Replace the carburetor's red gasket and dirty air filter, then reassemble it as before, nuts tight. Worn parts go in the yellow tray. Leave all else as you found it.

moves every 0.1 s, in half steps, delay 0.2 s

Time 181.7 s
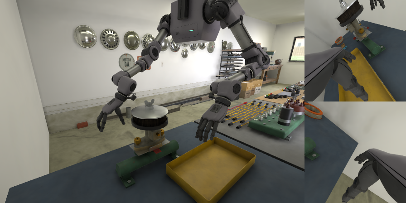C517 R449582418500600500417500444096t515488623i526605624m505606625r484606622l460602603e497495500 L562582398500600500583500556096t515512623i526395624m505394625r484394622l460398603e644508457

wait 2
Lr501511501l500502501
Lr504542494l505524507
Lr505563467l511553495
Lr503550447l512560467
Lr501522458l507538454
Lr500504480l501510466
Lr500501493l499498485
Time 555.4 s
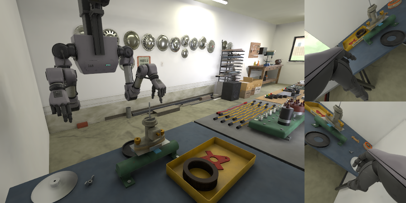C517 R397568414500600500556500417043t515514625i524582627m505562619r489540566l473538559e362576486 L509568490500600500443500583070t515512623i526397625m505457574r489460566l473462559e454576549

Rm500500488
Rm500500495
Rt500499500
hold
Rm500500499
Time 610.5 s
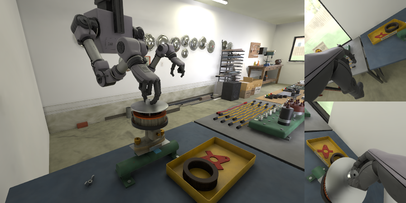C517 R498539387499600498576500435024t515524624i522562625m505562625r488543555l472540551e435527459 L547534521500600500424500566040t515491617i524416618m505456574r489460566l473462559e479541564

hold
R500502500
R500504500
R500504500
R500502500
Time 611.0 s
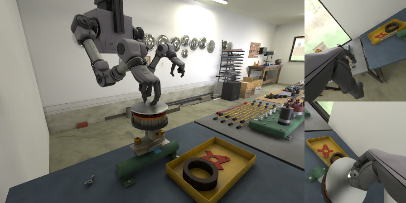C517 R498540387499600498576499435024t514524624i522563625m505563625r488543555l472540551e434527459 L547534521500600500424500566040t515491617i524416618m505456574r489460566l473462559e479541564

R502502499
R502504499
hold
R499502498
R499504498
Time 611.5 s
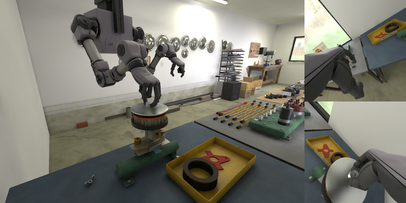C517 R498542387499600498576500435024t514524624i522563625m505563625r488543555l472540551e434528459 L547534521500600500424500566040t515491617i524416618m505456574r489460566l473462559e479541564

R500504500t503522494m500488494
R500504500
R500504500
R499504498
R500502500
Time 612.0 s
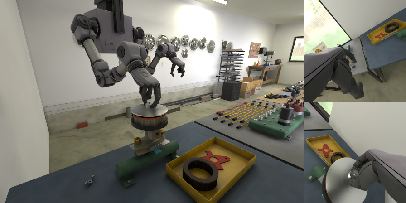C517 R498543387499600498576499435024t515524624i522563625m505562625r488543555l472540550e434528460 L547534521500600500424500566040t515491617i524416618m505456574r489460566l473462559e479541564

R500502500
R502504499
R500504497
R500504500
R500504500
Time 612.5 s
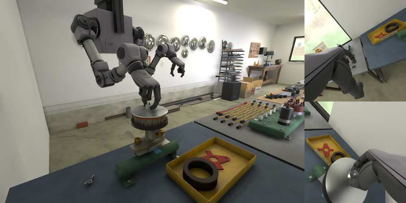C517 R498544387499600498576500435024t515524625i522563625m505562625r488543555l472540551e433528460 L547534521500600500424500566040t515491617i524416618m505456574r489460566l473462559e479541564

R500504500
R500504500
R500506500
R500506500501500502500
R498504501
R498504501501500502500
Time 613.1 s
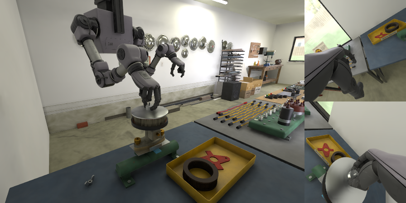C517 R498545387499600498576499435024t515524625i522562625m505562625r488543555l472540551e433528460 L547534521500600500424500566040t515491617i524416618m505456574r489460566l473462559e479541565

R498504501503500503500
hold
R500500500499500498500
hold
hold
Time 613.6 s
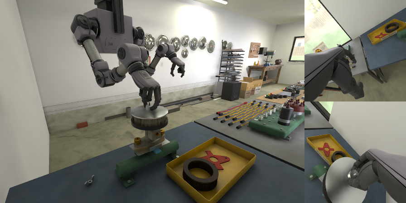C517 R498545387498600499576501435024t515524625i522563625m505562625r488543555l472540551e434528459 L547534521500600500424500566040t515491617i524416618m505456574r489460566l473462559e479541565

hold
hold
hold
hold
hold
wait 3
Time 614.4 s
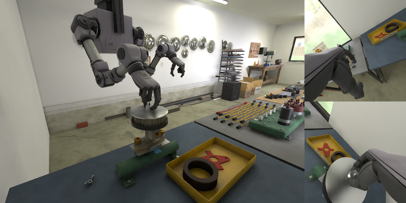C517 R498545387499600499576500435024t515524625i522563625m505562625r488543555l472540551e433528460 L547534521500600500424500566040t515491617i524416618m505456574r489460566l473462559e479541564

hold
Rt501516496i500494498m500492497
Rt500505499i500498499m500497499
Rt500499500i500501500m500501500
hold
Ri500501500m500501500
Rt500499500i500501500
Rt500497500i500503500m500503500
Rt500494500i501509500m500510500r500499503l500499503
Rt500493500i501511500m500512500r500498506l501498505
Rt500497500m500508500r500497507l501498507
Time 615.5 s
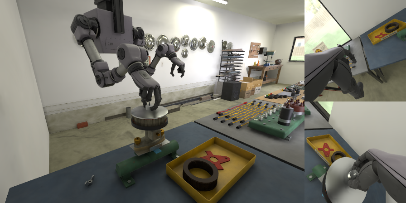C517 R498545387499600499576500435031t515520625i522566625m505566625r488543556l472540551e433528460 L547534521500600500424500566040t515491617i524416618m505456574r489460566l473462559e479541564

Rr500499506
Rt500502500r500500504l500500504
Rr500500503l500500502
hold
hold
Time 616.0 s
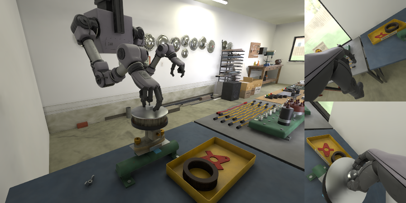C517 R498545387499600499576500435045t515517625i523576625m505576625r489540565l473538559e433528460 L547534521500600500424500566040t515491617i524416618m505456574r489460566l473462559e479541564

hold
R500496500
R500484500
R500470500
R500464500
R500470500
R500482500
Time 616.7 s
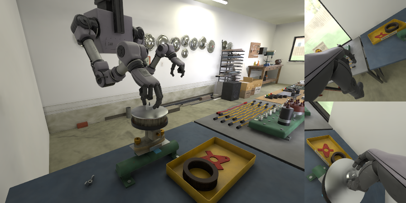C517 R498542387499600499576500435044t515517625i523576625m505576625r489540566l473538559e434527459 L547534521500600500424500566040t515491617i524416618m505456574r489460566l473462559e479541564

hold
hold
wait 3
R498502501
hold
hold
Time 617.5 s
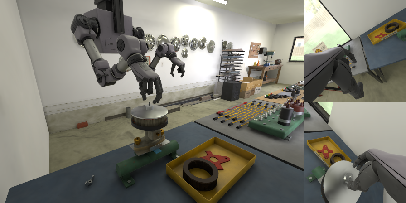C517 R498537387499600499576500435044t515517625i523576625m505576625r489540566l473538559e435526458 L547534521500600500424500566040t515491617i524416618m505456574r489460566l473462559e479541564

hold
R488494495t500503500i500498500m500498500
R471490488t500502500i500499500m500499500
R447494475500496500500t501508499i500497500m500497500r500500499l500500499
R429504466500494500500t500502500i500499500m500499500r500500501l500500501
R415518460500492500500t500503500i500498500m500498500l500500501
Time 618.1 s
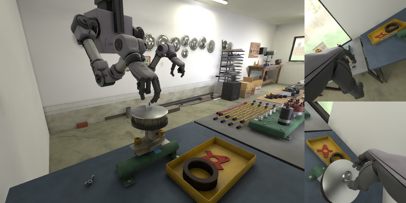C517 R495536386499600499576500435041t515519625i523575625m505575625r489540566l473538559e433527456 L547534521500600500424500566040t515491617i524416618m505456574r489460566l473462559e479541565

R412530460502492499500t500510498i500494499m500495499r500500499l500500499
R413544461502492499500t500502500i500499500m500499500r500500499l500500499
R418552463500492500500t500497500i500500501r500501500l500499500
R423558466500492500500i500502501r500500501l500500501
R426564466502492499500
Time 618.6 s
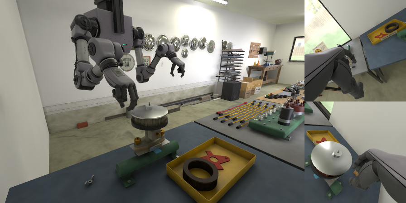C517 R474542376499600499580500440028t515528624i523570625m505571625r489540565l473538559e407529445 L547534521499600500425500566040t515491617i524416618m505456574r489460566l473462559e479541565

R430568468502492499500
R433574471500492500500
R438578474500490500500
R441582474500490500500
R448586476500490500500
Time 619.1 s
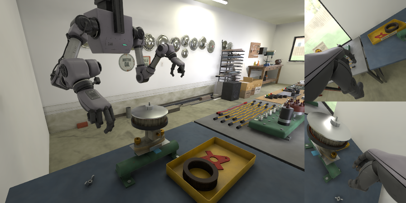C517 R455560367499600499584501446036t515522624i523572626m505572625r489540566l473538560e382526440 L547534521500600500425500566040t515491617i524416618m505456574r489460566l473462559e479541565

R455590481499490498500
R465590488499488498500
R472590489500486500500
R488576495500488500500
R497564500500490500500
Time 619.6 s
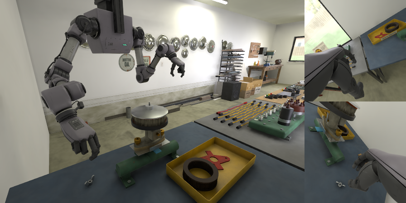C517 R441583362500600500589500455036t515522624i523572626m505572625r489540566l473538560e378524440 L547534521500600500424500566040t515491617i524416618m505456574r489460566l473462559e479541565

R500554503500494500500
R501542502
R500532500500498500500
R500522500
R500510500
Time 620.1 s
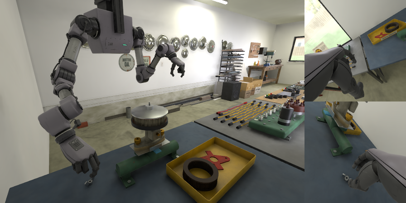C517 R440600361500600500593500462036t515522624i523572626m505572625r489540566l473538560e386525439 L547534521500600500424500566040t515491617i524416618m505456574r489460566l473462559e479541564

hold
hold
hold
hold
R500510500500502500500
R500522500500504500500
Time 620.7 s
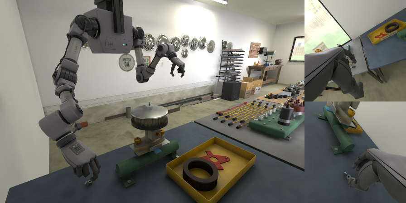C517 R440603361500600500593500463036t515522624i523572626m505572625r489540566l473538560e388525438 L547534521500600500424500566040t515491617i524416618m505456574r489460566l473462559e479541564

R501530502
R498532501500502500500
R498530501
R500522500
R500512500
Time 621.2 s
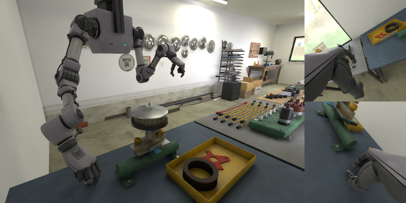C517 R439609362500600500592500461036t515522624i523572626m505572625r489540566l473538560e392525437 L547534521500600500424500566040t515491617i524416618m505456574r489460566l473462559e479541564

hold
R500502500
Ri500500499
hold
Rt500502500i500497500m500498500
Rt500505500i499494500m500495500
Rt500509500i499491500m500492500
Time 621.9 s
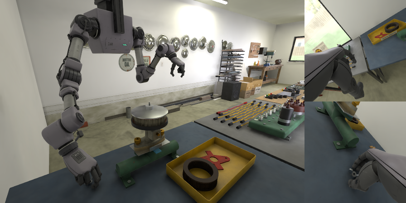C517 R440612362500600500592500461036t515522624i523572625m505572625r489540566l473538560e395524436 L547534521500600500424500566040t515491617i524416618m505456574r489460566l473462559e479541564

Rt500511500i499489500m500490500
Rt500510500i500496500
Rt500504500i500496500m500495500
Rt500504500i500497500m500496500
Rt500504498m500498499
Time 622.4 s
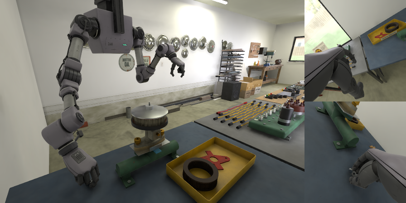C517 R439612362500600500592500461015t515531625i522561625m505562625r489540566l473538560e395524436 L547534521500600500424500566040t515491617i524416618m505456574r489460566l473462559e479541564

Rt501508497i500496498m500497498r500500498l500500498
Rt501512496i500494498m500496498r500500497
Rt501510497r500500497l500500497
Rr500500497
Rr500500497l500500498
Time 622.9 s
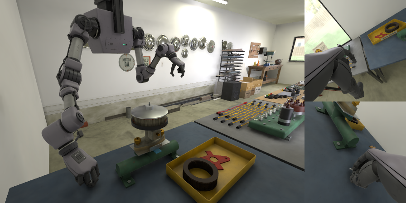C517 R440612362500600500592500461010t515534624i522559625m505558624r489540564l473538558e395524436 L547534521500600500424500566040t515491617i524416618m505456574r489460566l473462559e479541564

Rr500500497l500500498
hold
R498498501r500501497l500500498
R498488501
R502474499t502509498r500501497l500501498
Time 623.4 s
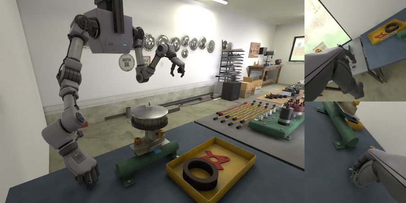C517 R440612362500600500592500461010t514534624i522559625m505558625r489540560l473538555e395524436 L547534521500600500424500566040t515491617i524416618m505456574r489460566l473462559e479541564

R503460497
R507452499500502500500
R511448498r500502499l500501498
R514444498500502500500
R517444498500502500500
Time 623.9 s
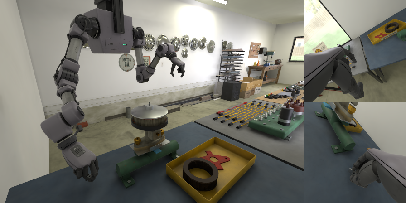C517 R440604362500600500592500460010t515534624i522559625m505558625r488541556l473539553e389526439 L547534521500600500424500566040t515491617i524416618m505456574r489460566l473462559e479541565

R518446500500502500500
R521446500500502500500
R521444500500502500500
R521444500500502500500
R523446502
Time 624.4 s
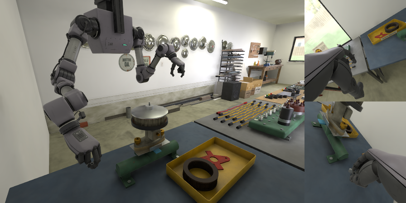C517 R445589361500600500591500458010t515534624i522559626m505558625r488543556l472539551e384526440 L547534521500600500424500566040t515491617i524416618m505456574r489460566l473462559e479541565

R525448505502502499500
R526448506
R526448506500502500500
R529450506
R531450508500502500500
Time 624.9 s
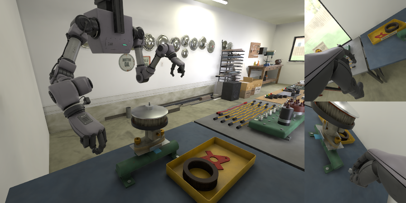C517 R451574362500600500590500457010t515534624i522559626m505558625r488543556l472539551e384525439 L547534521500600500424500566040t515491617i524416618m505456574r489460566l473462559e479541564

R530450511
R530450511
R533452511500502500500
R535452512
R536454514
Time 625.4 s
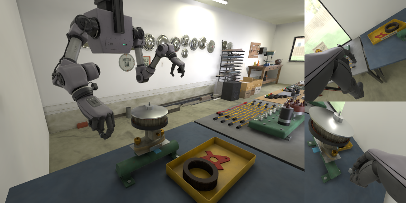C517 R459561365500600499590500456010t515534624i522559626m505558625r488543556l472539551e388525438 L547534521500600500424500566040t515491617i524416618m505456574r489460566l473462559e479541564

R537456515500502500500
R538458517
R537458518
R538460517501502502500
R541462520t501509497i499493497m500497499l500501500
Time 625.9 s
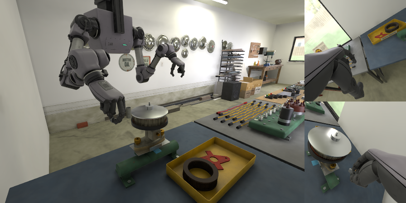C517 R469549369500600499589500454010t515534624i522559626m505558625r488543556l472539551e398525438 L547534521500600500424500566040t515491617i524416618m505456574r489460566l473462559e479541564

R544464523500502500500
R542468524500502500500
R544470523t501507498i500495498m500498499
R546472526500502500500t501506499i500496499
R548474528m500499499
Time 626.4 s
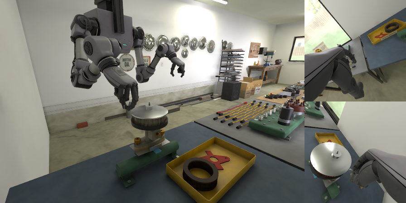C517 R479539374500600500588500452010t515534624i521559625m505558625r488543556l472540551e411526440 L547534521500600500424500566040t515491617i524416618m505456574r489460566l473462559e479541564

R547478530500502500500
R547484530500504500500
R546492532
R540500528500502500500
R523510517500502500500
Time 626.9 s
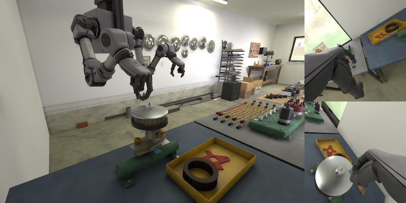C517 R492533381500600500587500450011t514534624i522559625m505559625r488543556l472540551e427525447 L547534521500600500424500566040t515491617i524416618m505456574r489460566l473462559e479541564

R508516506
R500512500
hold
hold
R500502500
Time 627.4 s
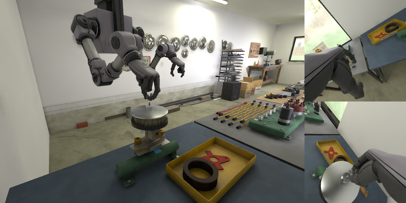C517 R497535386500600500586500449011t514534624i522559625m505559625r488543556l472540551e432525452 L547534521500600500424500566040t515491617i524416618m505456574r489460566l473462559e479541564

hold
hold
hold
R500500503
R499500508
R499500511
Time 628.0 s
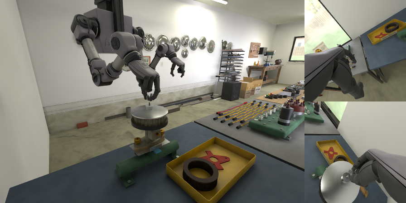C517 R497535385500600500586500449011t514534624i522559625m505559625r488543556l472540551e432525452 L547534521500600500424500566040t515491617i524416618m505456574r489460566l473462559e479541564

R498502510
R500502506t502506498
R500504503
R500506500
R500510500
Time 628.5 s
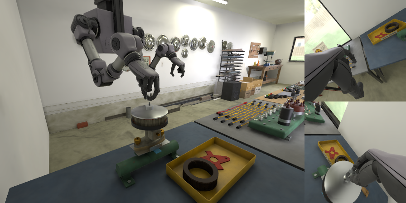C517 R497536388500600500586500449011t515534624i522559625m505559625r488543556l472540551e432526454 L547534521500600500424500566040t515491617i524416618m505456574r489460566l473462559e479541564

R500510500
R500512500
R500512500
R500512500
R500510500
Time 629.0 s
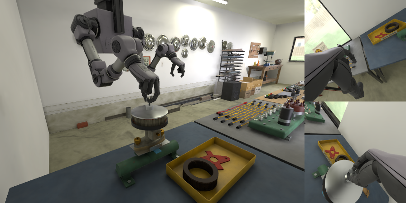C517 R497538388500600500586500449011t515534624i522559625m505559624r488543556l472540551e431527454 L547534521500600500424500566040t515491617i524416618m505456574r489460566l473462559e479541564

R500510500
R500506500
hold
Rt501507498i500495498m500499500
Rt501509498i500494498m500498500
Rt501507498i500495499
Rt501503500i500498500m500499500
Rt500499500i500501500m500501500
hold
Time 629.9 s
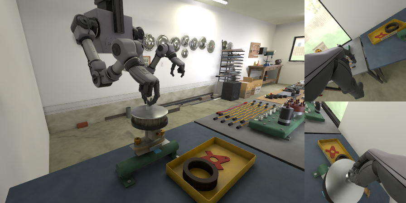C517 R497540388500600500586500449011t515533624i521559625m505559625r488543556l472540551e430527455 L547534521500600500424500566040t515491617i524416618m505456574r489460566l473462559e479541564

Rt500499500i500501500m500502500
R500502500t500499500i500501500
Rt500497500i500503500m500503500
Rt500494500i501507500m500506500r500499502l500499502
Rt500491500i501510500m500510500r500499505l501498505
Rt500489500i501512500m500512500r500499505l501498506
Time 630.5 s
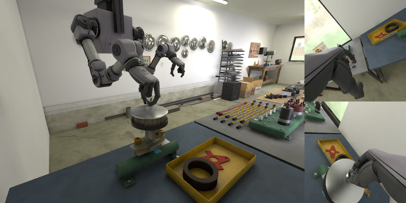C517 R497541388500600500586500449017t515530624i522562625m505562625r488543556l472540551e430527455 L547534521500600500424500566040t515491617i524416618m505456574r489460566l473462559e479541564

Rt500490500i501510500m500511500r500499505l500499505
Rr500499505l500500504
Ri500503500r500499504l500500502
Rr500499503
hold
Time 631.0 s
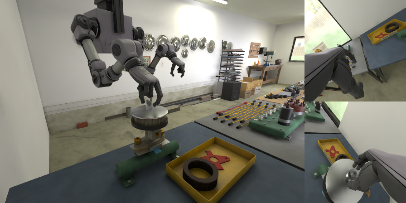C517 R497541388500600500586500449045t515517624i523576625m505577625r489541564l473538559e430527455 L547534521500600500424500566040t515491617i524416618m505456574r489460566l473462559e479541564

R509494495
R519488491l500500501
R530490501500502500500
R537496515500504500500
R542502509
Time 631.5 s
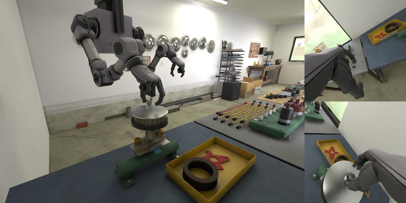C517 R500539386500600500586500449046t515516624i523577625m505577625r489540566l473538559e432526454 L547534521500600500424500566040t515491617i524416618m505456574r489460566l473462559e479541564

R541500489500504500500
R528498465500504500500
R512500455500504500500t501503500
R486500456500504500500t500504499
R467500465499504498500t500505499
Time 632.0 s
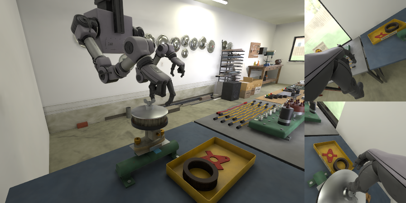C517 R508539384499600500584501446049t515513625i523577625m505577625r489540566l473538560e440521454 L547534521500600500424500566040t515491617i524416618m505456574r489460566l473462559e479541564

R454500484499504498500
R451502508500504500500t497501500
R462504530
R481504543500504500500t497496501
R508502543500504500500t499495501
